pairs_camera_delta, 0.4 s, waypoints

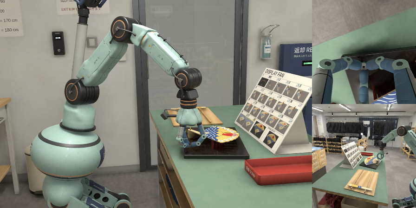R 122 156 1199, 3 97 22, 67 -18 72, 12, tips 0 -14 132, 12 7 133, -12 7 133. Base. Camera 452, -3 -97 -22

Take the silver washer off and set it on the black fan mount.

position x=+0 y=+11 z=+2 rotation rx=-0.1 ry=-0.7 rz=-0.5 grip=-12 thumb thumb_x=+0 thumb_y=+3 thumb_z=-2 index index_x=-4 index_y=-2 index_z=-3 middle middle_x=+5 middle_y=-2 middle_z=-3 | base forward=-1 left=+0 turn_left=+0.0
